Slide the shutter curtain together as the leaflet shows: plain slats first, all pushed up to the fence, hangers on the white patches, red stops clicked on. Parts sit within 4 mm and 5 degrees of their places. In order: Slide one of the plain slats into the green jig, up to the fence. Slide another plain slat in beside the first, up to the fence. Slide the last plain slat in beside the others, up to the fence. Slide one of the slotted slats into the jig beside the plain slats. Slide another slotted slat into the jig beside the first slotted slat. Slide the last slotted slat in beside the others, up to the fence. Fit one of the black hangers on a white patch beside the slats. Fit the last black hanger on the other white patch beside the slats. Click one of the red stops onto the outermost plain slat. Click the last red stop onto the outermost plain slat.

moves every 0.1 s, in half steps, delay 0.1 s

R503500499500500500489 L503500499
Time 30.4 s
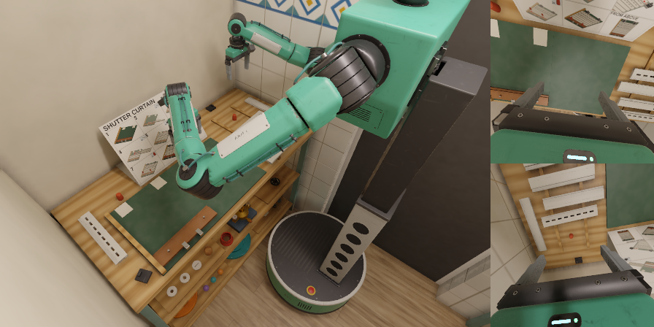C549 R494669535499600500436500423110e580650523 L446691445500600500564500577110e474638356

L512502499
R503502499500500500480 L524504501
L547510501
R503500499500500500489 L572514502
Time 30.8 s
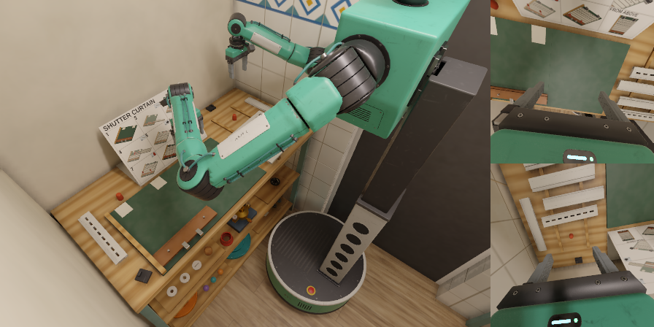C549 R494669535500600500436500423079e580649523 L449691445500600500564500577110e475638356

L593516501
L611520501500500500489
L620522501
L620522501500500500484
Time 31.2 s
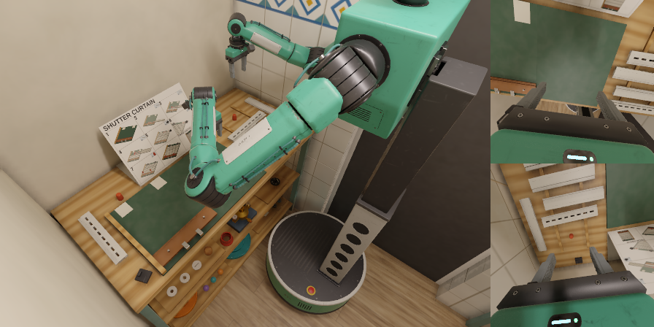C549 R494669535500600500436500423068e580649523 L471695446500600500564500577099e479643353

L619522503
L622524502500500500491
L622524502
L622522502
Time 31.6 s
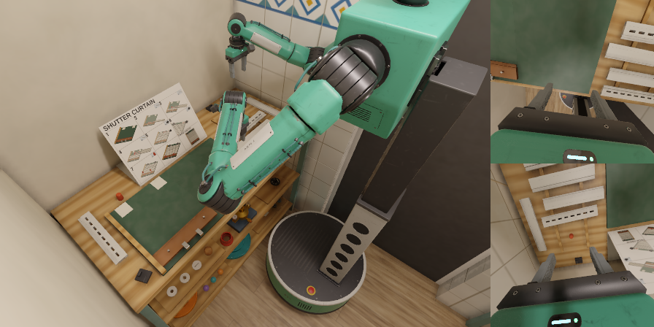C549 R494669535500600500436500423068e580649523 L497700446500600500564500577077e486651354

L619522503
L619524503e540540522
L611522501
L598518500500500500497
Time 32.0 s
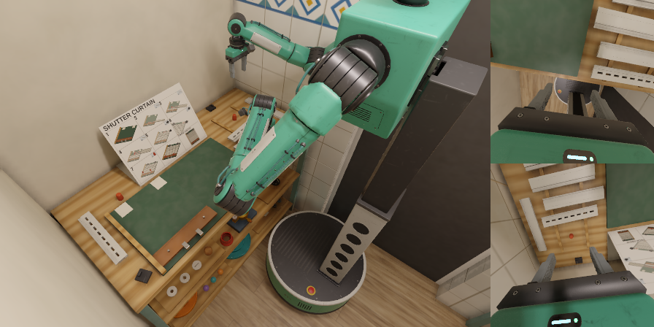C549 R494669535500600500436500423068e580649523 L523704447500600500564500577077e495660358

L573514501500500500497
L549510500
L527506500
hold
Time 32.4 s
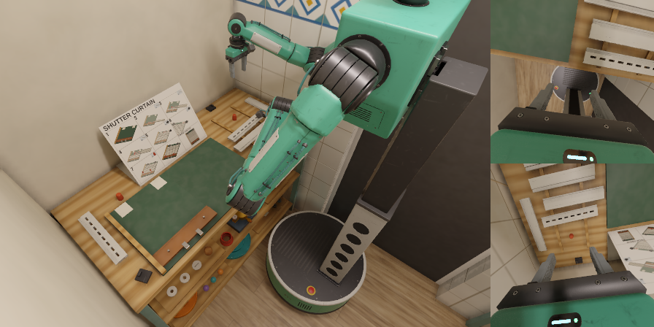C549 R494669535500600500436500423068e580649523 L537707447499600500564500577074e503666362

L503502499
hold
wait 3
R505502498 L503502499
hold
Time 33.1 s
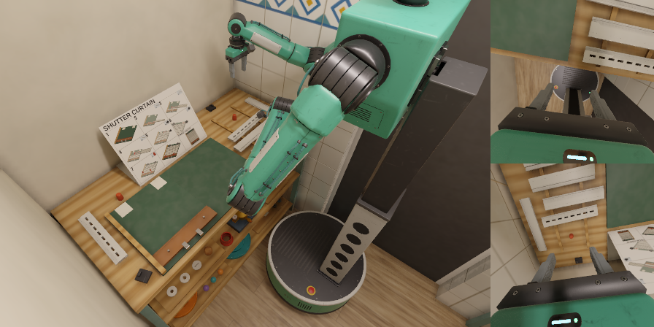C549 R494669535500600500436500423068e580649523 L537707447500600500564500577074e504667362

hold
hold
B500501501
B501509507
B504523518
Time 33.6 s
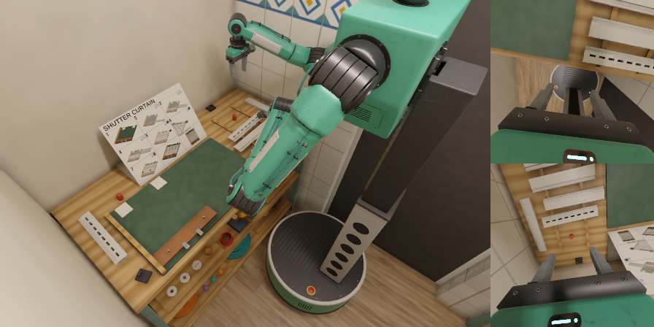C549 R495669535500600500436500423068e580650523 L537707447500600500564500577074e504667362

B505538529
B506548537
B507554542
B507555543
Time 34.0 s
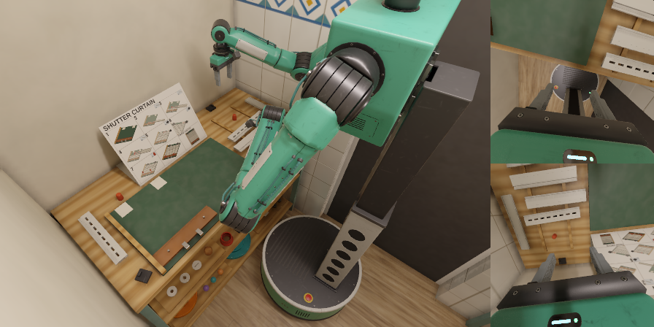C549 R474670515500600500442499418068e560650510 L524707431499600500557501582074e497667343

B506551540
B505541532
B504529523
B502514512
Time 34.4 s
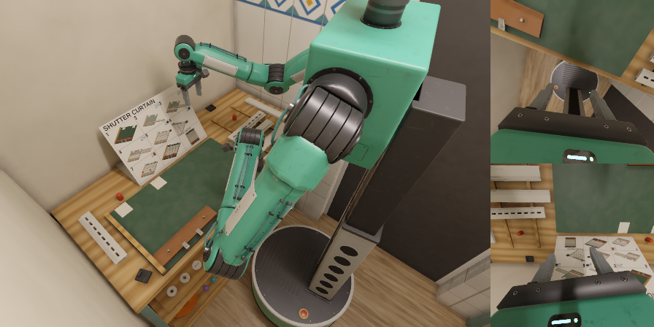C549 R447669481500600500453500412068e533650488 L506707404500600500547500588074e491667315

hold
hold
hold
hold
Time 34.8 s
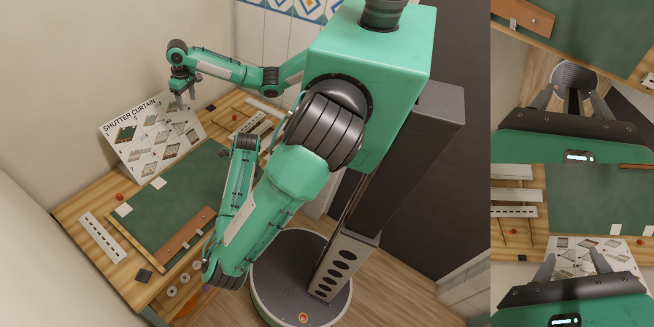C549 R444669477500600500454500411068e529650485 L504707401500600500545500589074e490667310

hold
hold
hold
hold
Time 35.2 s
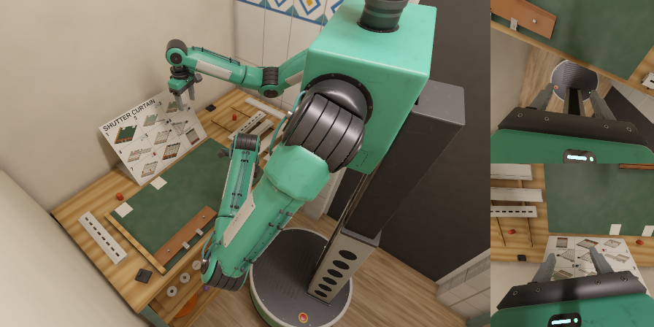C549 R443669476500600500454500411068e529650484 L504707400500600500545500589074e490667310

hold
R510506507500508500500
R517514520500520500500
R531526540500538500500
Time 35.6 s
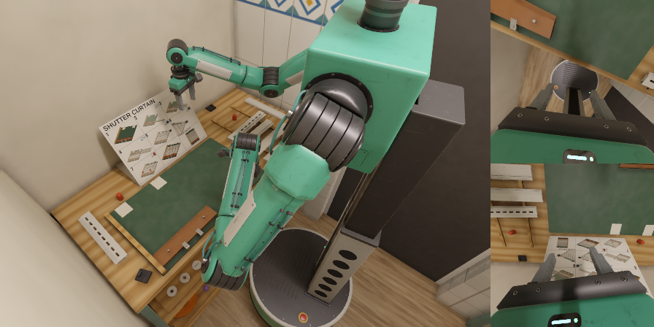C549 R444670477500600500452500412068e530650485 L504707401500600500545500589074e490667310

R544536555500554500500
R555546570500568500500
R562550578502576501500
R563552580503578499500
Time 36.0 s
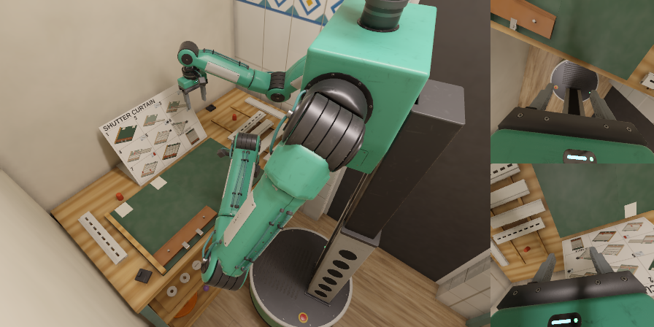C549 R452677489500600500422500437068e539657486 L504707401500600500545500589074e490667310

R563552580501578498500
R563552580500578500500
R563554580502578501500
R564552579503578499500
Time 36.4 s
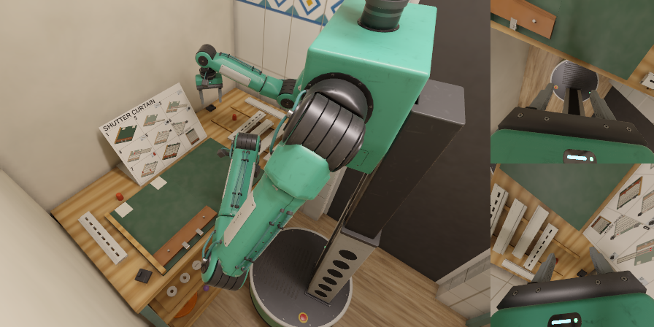C549 R466689507500600500400500493068e551665485 L504707401500600500545500589074e490667310

R563552580501580498500
R563552580500578500500e532514498
R562552578502578501500
R563552580503578499500
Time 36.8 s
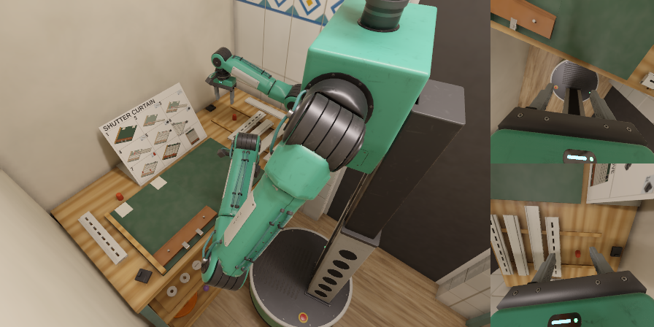C549 R480700525500600499414501551068e559669483 L504707401500600500545500589074e490667310

R563554580503578499500
R563554580502580501500
R561552579500580500500
R561552579501578498500e503494517
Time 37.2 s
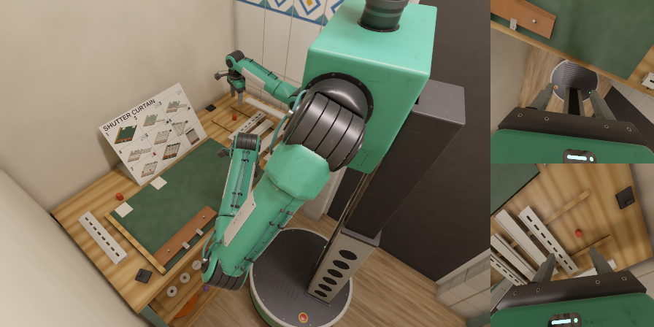C549 R493712544500600500459500591068e562671483 L504707401500600500545500589074e490667310

R563552580503578499500
R562552582503578499500
R559550579502576501500
R552544570502570501500
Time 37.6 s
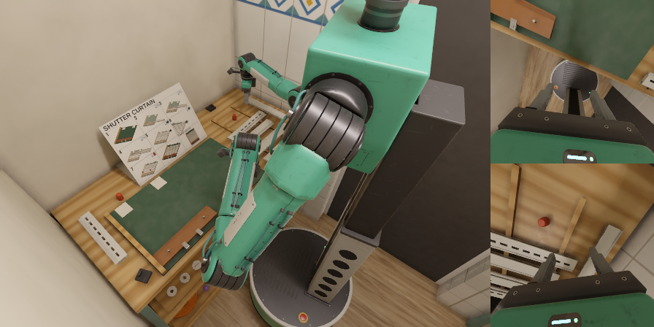C549 R507724562501600499519501598068e562669487 L504707401500600500545500589074e490667310

R544536560503558499500
R534526544503542499500
R521518526500526500500
R510506512500514500500
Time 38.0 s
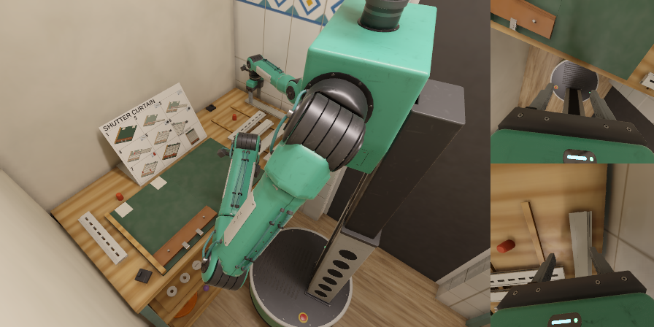C549 R517732575500600500559500580068e561665494 L504707401500600500545500589074e490667310

hold
hold
hold
R501502498
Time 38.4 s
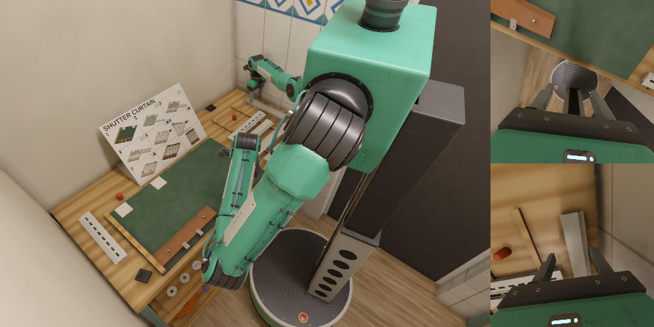C549 R518733577500600499565500576068e560664495 L504707401500600500545500589074e490667310

hold
R502504501
R503506504
R505516507502498501500
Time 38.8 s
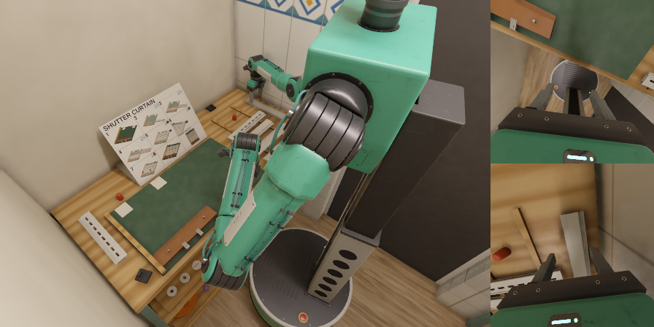C549 R518734577500600500564500577068e560664496 L504707401500600500545500589074e490667310

R506526510
R507534508
R505536507
R504534504
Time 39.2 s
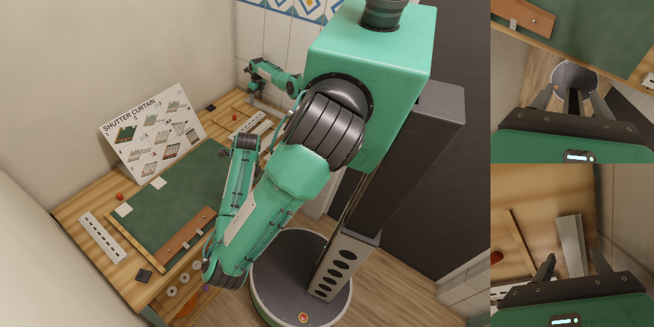C549 R519739579500600500564500577068e561662498 L504707401500600500545500589074e490667310

R502526501
R501518498
R501510498
hold
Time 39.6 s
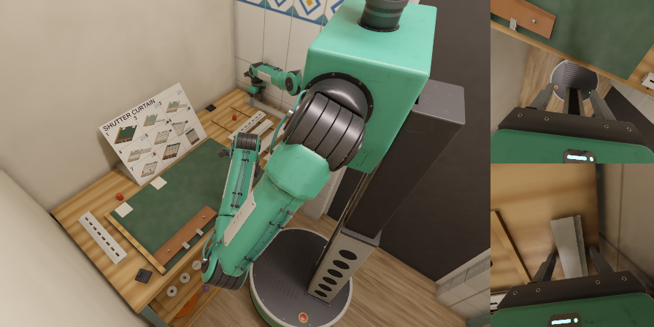C549 R519745580500600500564500577068e560660501 L504707401500600500545500589074e490667310

hold
R503502499
hold
hold
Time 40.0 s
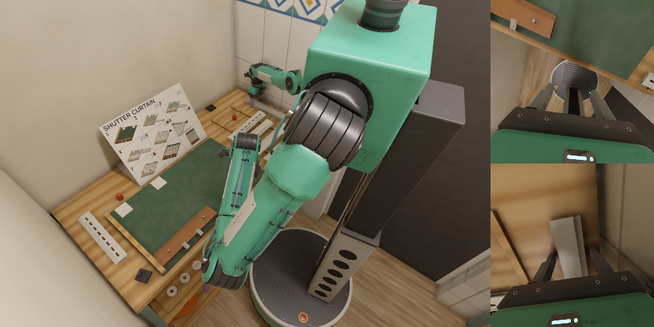C549 R520746580500600500564500577068e560660501 L504707401500600500545500589074e490667310

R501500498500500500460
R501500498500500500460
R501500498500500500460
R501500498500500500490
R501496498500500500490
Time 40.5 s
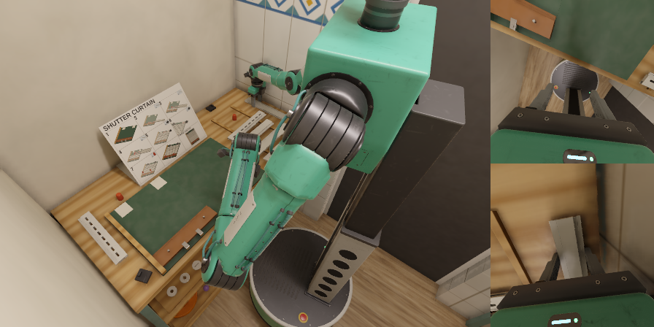C549 R519746580500600500564500577049e560660502 L504707401500600500545500589074e490667310

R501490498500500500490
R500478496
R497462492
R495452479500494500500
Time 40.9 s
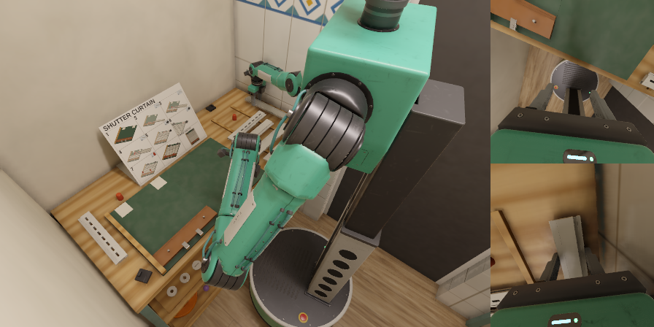C549 R519742579500600500564500577050e560661500 L504707401500600500545500589074e490667310

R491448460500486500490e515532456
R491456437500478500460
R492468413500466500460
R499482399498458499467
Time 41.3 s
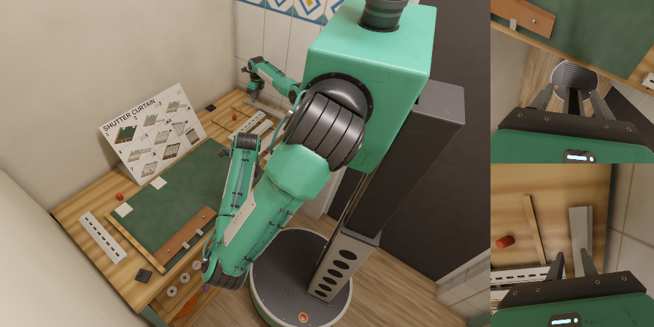C549 R517731569500600501553499585023e563668490 L504707401500600500545500589074e490667310

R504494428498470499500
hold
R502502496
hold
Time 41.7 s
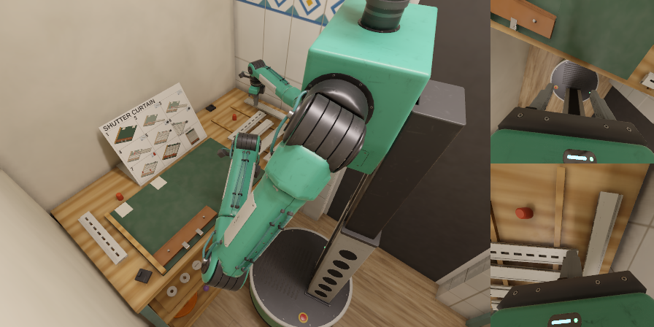C549 R517730557500600501538499593000e568674479 L504707401500600500545500589074e490667310

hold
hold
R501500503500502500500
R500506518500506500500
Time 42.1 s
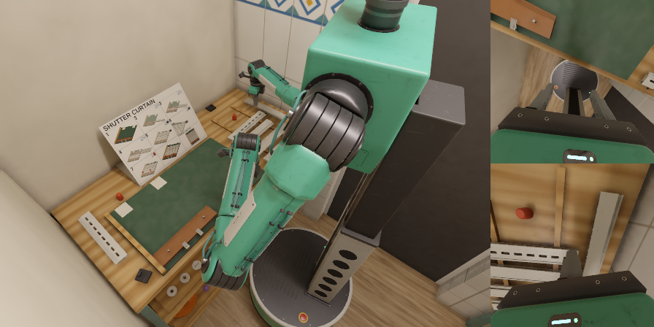C549 R517730557500600500538500592000e568674479 L504707401500600500545500589074e490667310

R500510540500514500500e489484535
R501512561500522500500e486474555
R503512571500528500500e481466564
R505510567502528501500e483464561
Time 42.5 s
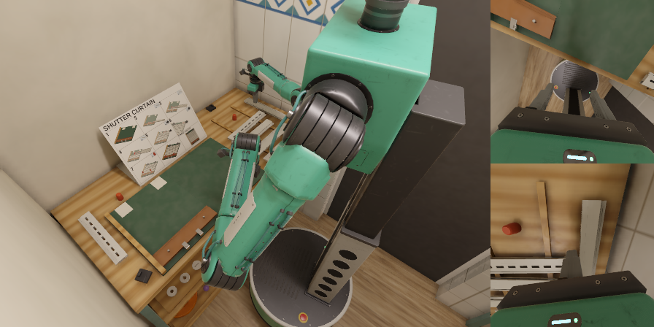C549 R517732568500600500550500587000e566670487 L504707401500600500545500589074e490667310

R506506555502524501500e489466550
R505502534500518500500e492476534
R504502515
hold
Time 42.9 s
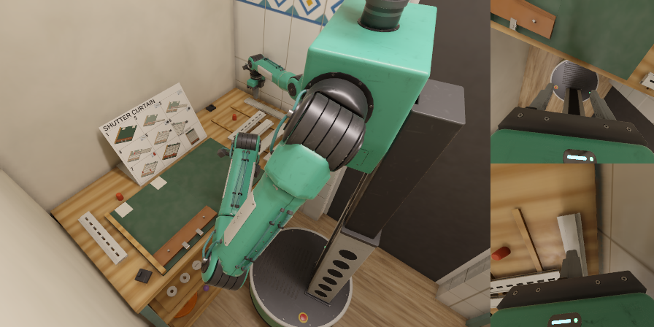C549 R518733578500600499563500578000e563663498 L504707401500600500545500589074e490667310

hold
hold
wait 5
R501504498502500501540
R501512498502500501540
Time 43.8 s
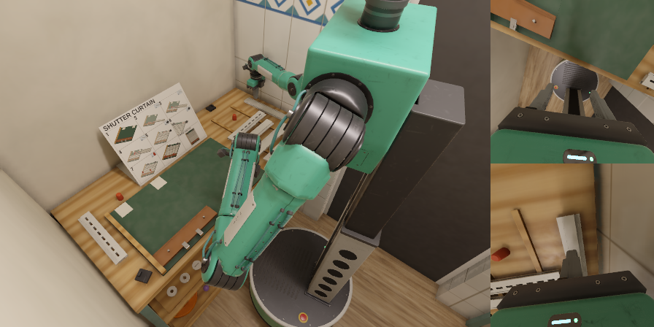C549 R518733578500600500563500578000e563663498 L504707401500600500545500589074e490667310

R503524499500500500540
R502532501500500500536
R502536501
R504534502
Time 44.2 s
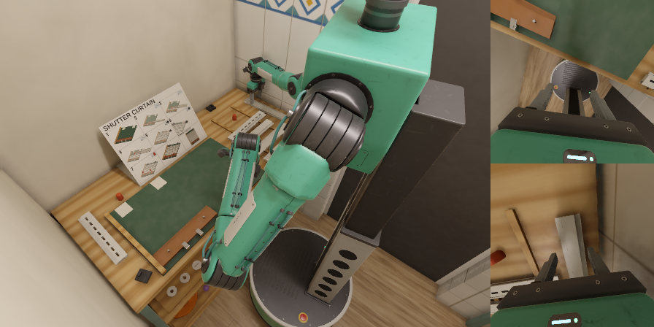C549 R518738578500600500563500578068e562662499 L504707401500600500545500589074e490667310

R504528500
R503520499
R501512498
R501506498
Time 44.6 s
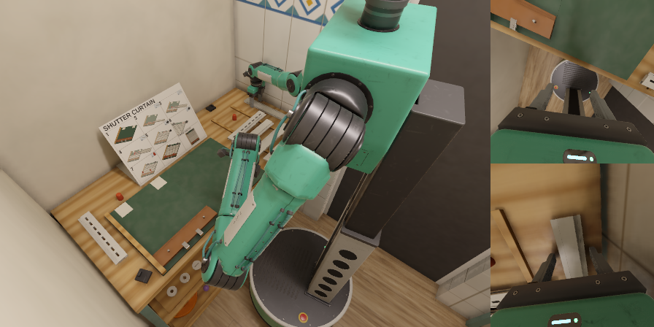C549 R518744579500600500563500578068e561661501 L504707401500600500545500589074e490667310

R501504498
hold
hold
R501500498501500503460
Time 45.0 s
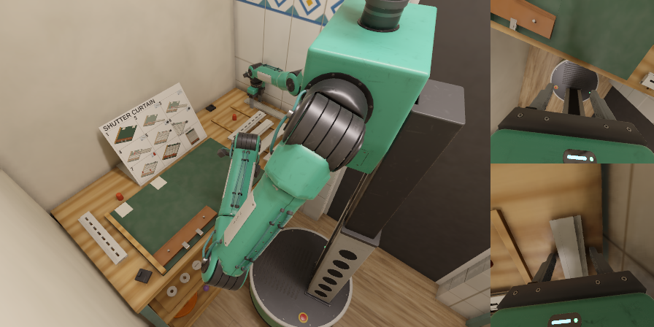C549 R518745579500600500563500578068e561660502 L504707401500600500545500589074e490667310

R501500498501500503460
R501500498500500500460
R501500498500500500490
R501498498500500500490
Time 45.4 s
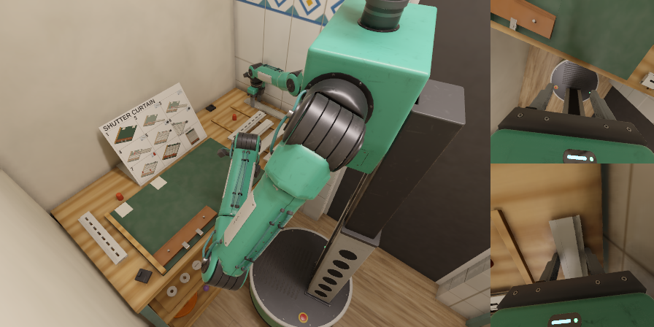C549 R518745579499600500563500578049e561661501 L504707401500600500545500589074e490667310

R501494498500500500490
R501484498
R501468494500498500500
R500454487498494499500
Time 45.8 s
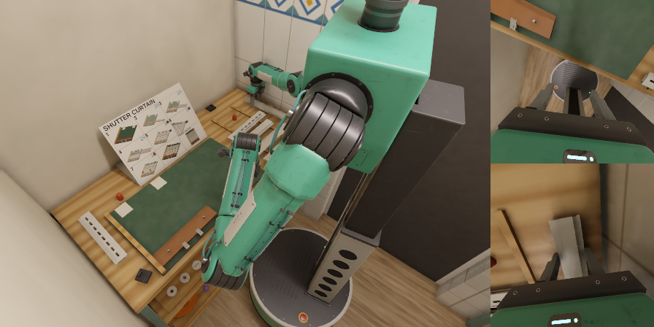C549 R518743579499600501563500578049e562661500 L504707401500600500545500589074e490667310

R498448468498484499500
R496448445500472500500
R493462416500458500500
R491476393500446500500e544546428
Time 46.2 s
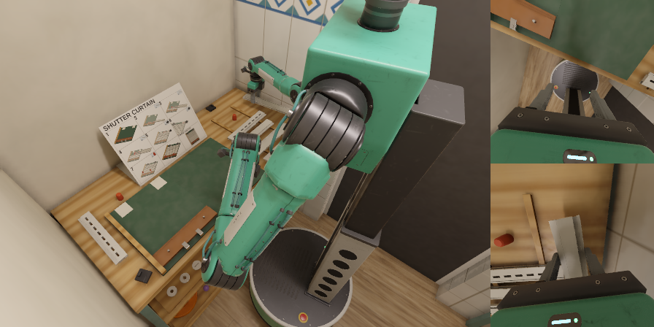C549 R517731570499600501549500587049e565667492 L504707401500600500545500589074e490667310

R492490382500440500500
R491498379497436501500
R490506377497434501500
R490512381498436499500
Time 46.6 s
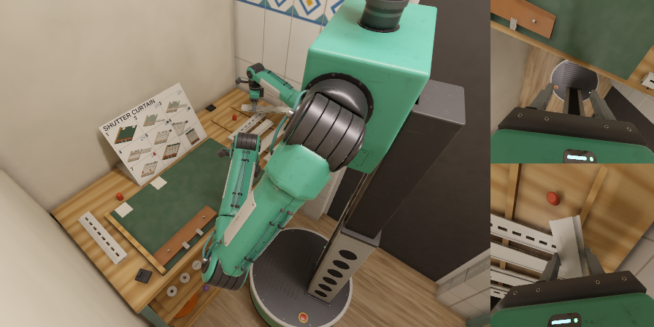C549 R515729544499600501505499600049e576677476 L504707401500600500545500589074e490667310

R492518389498442499500e549516455
R493518410500454500500e543510468
R496514436500466500500
R498510459497478501500
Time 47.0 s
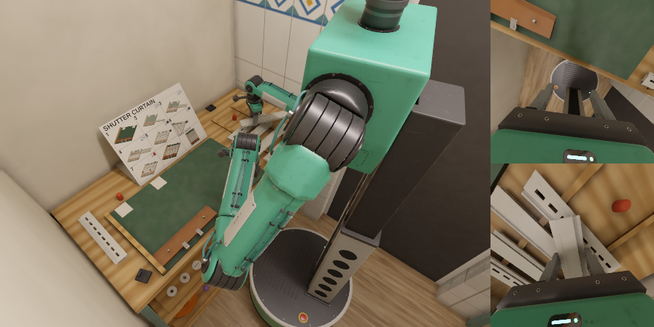C549 R513732522499600501465499594049e586681465 L504707401500600500545500589074e490667310

R500504482
R501502494500498500500
hold
hold
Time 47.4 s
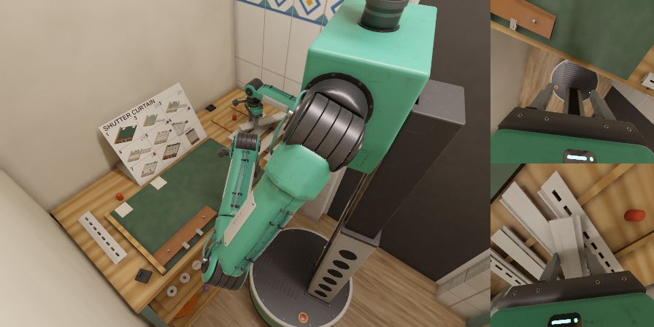C549 R513733519499600500459500591049e588681463 L504707401500600500545500589074e490667310

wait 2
B498502504
B494510514
B487520529
B481529544
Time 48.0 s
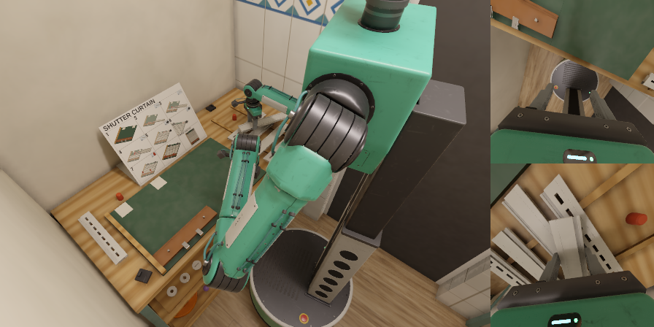C549 R510733516499600499457500590049e587681461 L504707398500600499544501590074e492667307

B475537555
B471542563
B468545568
B468545570
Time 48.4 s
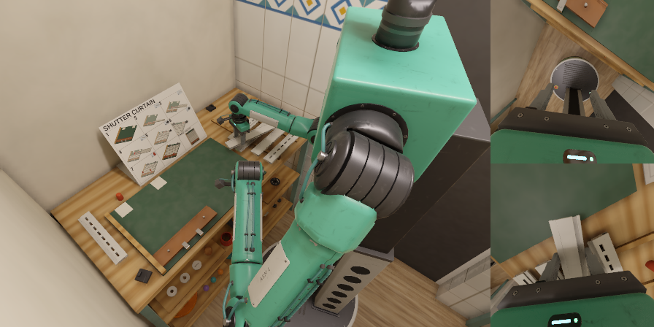C549 R493733484499600500443500582049e577681443 L506707366500600500529500596074e508667275

B469544568
B473539560
B477534551
B483525539
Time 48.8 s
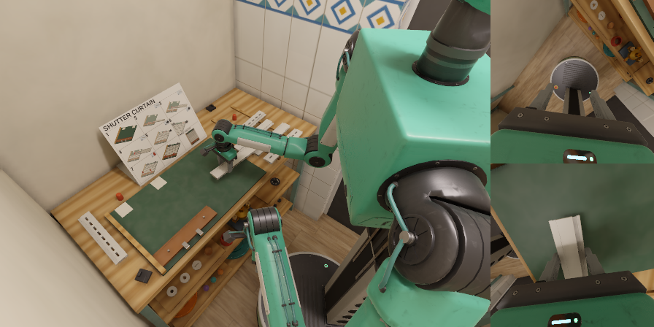C549 R479733441499600500428500569049e569681418 L515707328500600500509500600074e536667239

B490515524
B496506510
hold
hold
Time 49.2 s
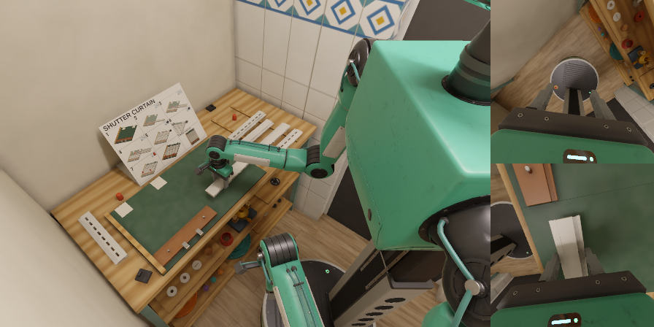C549 R476733423499600500422499563049e568681408 L521707314500600500501500600074e549667227

hold
hold
hold
hold
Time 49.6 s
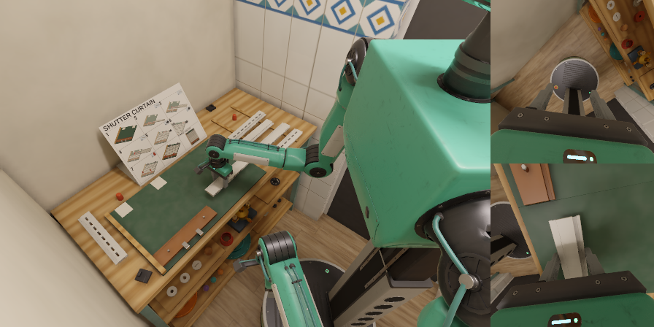C549 R476733424499600499423500563049e568681408 L521707315500600500501500600074e549667228

hold
hold
hold
R500504496
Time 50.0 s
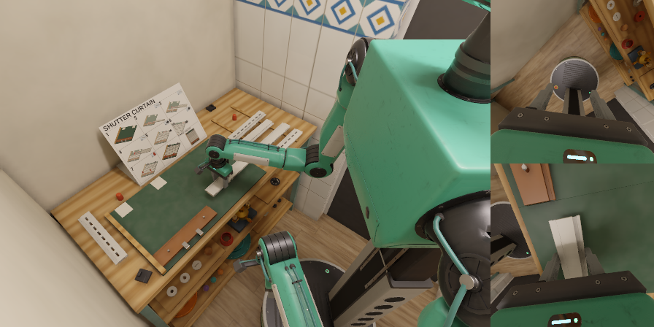C549 R476733424499600499423500563049e568681408 L521707315500600500501500600074e549667227

R496512494
R494520490
R493524488501502498500
R493524488
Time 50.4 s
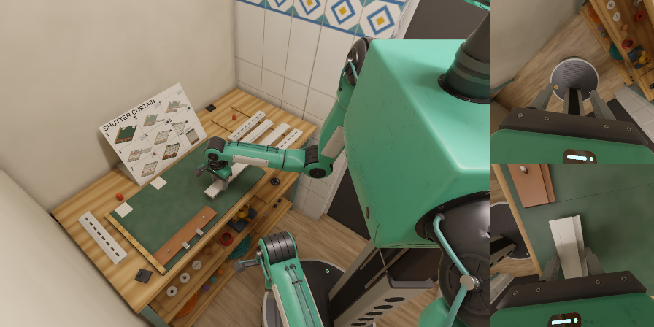C549 R475735423500600499423500563049e567681407 L521707315500600500501500600074e549667227

R494522490
R498516495502500501500
R501508498
hold
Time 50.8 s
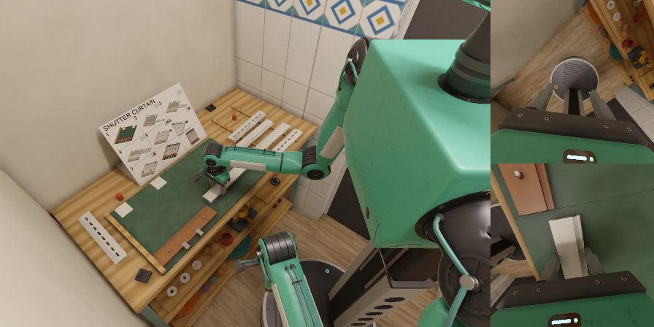C549 R473740421500600500423500564049e565681406 L521707315500600500501500600074e549667227

hold
hold
R502508501
R499518502
